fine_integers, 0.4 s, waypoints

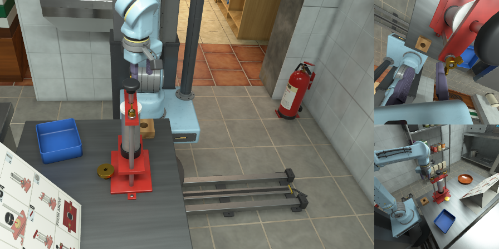R 401 -62 296, 0 1 -100, 66 -75 -1, 44. Camera 1186 -104 804, -74 19 -65, 16 98 11
40051,-6225,29568,-29325,-11069,6,4399

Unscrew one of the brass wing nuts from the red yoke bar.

41243,-9499,29599,-29745,-9861,-33,4399
